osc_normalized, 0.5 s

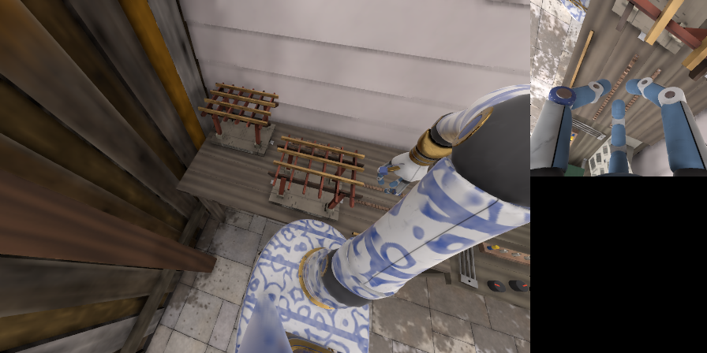R 389 -149 273, -6 -1 -100, 100 0 -6, 22, tips 0 -19 147, 16 10 147, -17 9 146. Base. Camera 3 170 825, 47 14 -87, 29 -96 0

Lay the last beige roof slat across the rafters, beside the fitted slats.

[-0.367, -0.632, -0.087, 0.003, -0.036, 0.002, 0.68, 0.000, 0.000, 0.000, 0.000, 0.000, 0.000, 0.000, 0.000, 0.000, 0.000, 0.000, 0.000]
